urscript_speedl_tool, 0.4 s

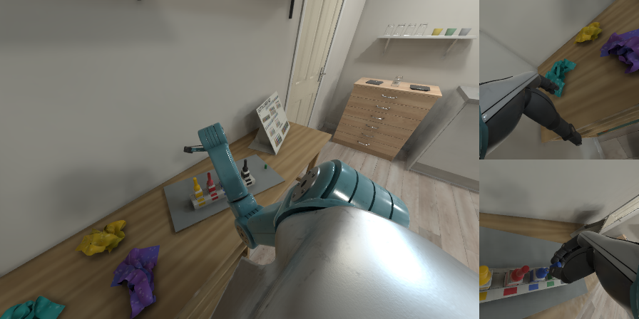R -75 424 503, 0 100 0, 13 0 99, 5, tips 16 36 124, 23 56 125, 6 55 125. L -352 456 -90, 5 100 -3, 86 -6 -50, 96, tips 15 12 123, 21 -106 124, 4 -106 125. Base. Head -60 38. Camera 1370, 0 61 79, 100 0 0

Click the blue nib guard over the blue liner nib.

speedl(in_tool([-0.002, 0.003, 0.021, 0.00, 0.00, 0.00]), a=5) # right
rq_move(255) # right
set_thumb([0.000, 0.000, 0.000]) # right
set_index([0.000, 0.000, 0.000]) # right
set_middle([0.000, 0.000, 0.000]) # right
speedl(in_tool([0.000, 0.000, 0.000, 0.00, 0.00, 0.00]), a=5) # left
rq_move(0) # left
set_thumb([0.000, 0.000, 0.000]) # left
set_index([0.000, 0.000, 0.000]) # left
set_middle([0.000, 0.000, 0.000]) # left
set_base([0.000, 0.000, 0.000])
set_head([0.00, 0.00])
